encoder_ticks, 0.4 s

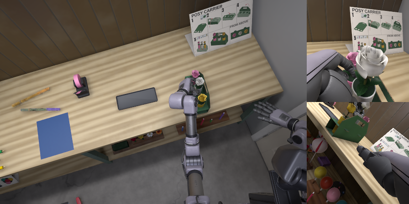R joints 2 23 126 49 -76 -22, 474 -237 855, 20 17 -97, 72 65 26, 28, tips 56 104 74, 30 140 101, 5 153 102, -20 144 98, -44 120 89. L joints 37 -4 90 22 -80 31, 674 126 943, 9 -67 -74, -99 -15 1, 24, tips 15 -19 124, 23 -71 125, 5 -45 63, -12 -42 56, -28 -40 51. Torso joints 375. Base. Camera 167 311 2144, 34 5 -94, -7 -99 -8
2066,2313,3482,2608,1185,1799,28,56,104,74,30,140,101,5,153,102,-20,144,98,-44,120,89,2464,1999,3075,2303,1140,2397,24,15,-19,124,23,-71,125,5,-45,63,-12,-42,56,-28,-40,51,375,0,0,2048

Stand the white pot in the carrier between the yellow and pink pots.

2067,2313,3481,2608,1184,1798,28,56,104,74,30,143,97,5,153,102,-20,145,97,-44,122,86,2433,2001,3041,2310,1199,2369,9,18,-34,122,22,-56,121,5,-45,63,-11,-41,57,-27,-40,51,375,0,0,2048
